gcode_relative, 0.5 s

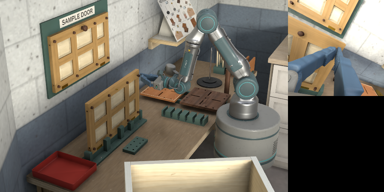R 589 110 307, 100 -6 1, -6 -98 17, 2. Base. Camera -473 2214 1310, 40 -81 -43, -90 -45 0

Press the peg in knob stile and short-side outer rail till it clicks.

G91 G1 X24.0 Y0.3 Z-0.5 A-0.3 B0.5 C1.2 S6.0
